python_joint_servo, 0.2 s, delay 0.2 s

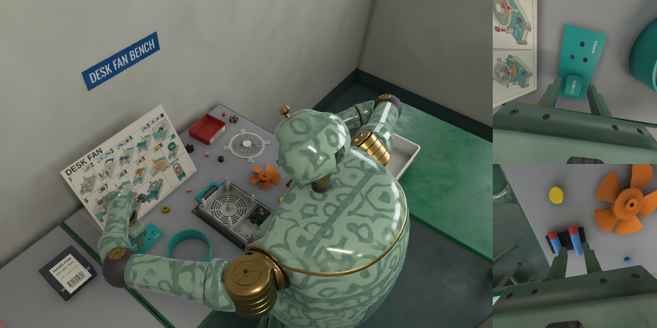R joints 41 76 -64 130 89 -91 -8, 314 -332 61, 0 -1 -100, 100 -1 0, 30. L joints 85 30 -102 67 110 -83 -29, 570 232 50, 0 1 -100, -100 1 0, 50. Torso joints 330. Base. Camera -158 519 1231, 42 -50 -76, -77 -64 0
right.servo_j([0.712, 1.328, -1.111, 2.262, 1.546, -1.594, -0.143])
right.gripper.move(0.030)
left.servo_j([1.478, 0.528, -1.773, 1.168, 1.921, -1.442, -0.498])
left.gripper.move(0.050)
torso.move(0.330)
base.move(0.000, 0.000, 0.000)

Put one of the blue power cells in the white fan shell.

right.servo_j([0.669, 1.289, -1.128, 2.183, 1.484, -1.527, -0.211])
left.servo_j([1.478, 0.528, -1.774, 1.169, 1.921, -1.442, -0.498])
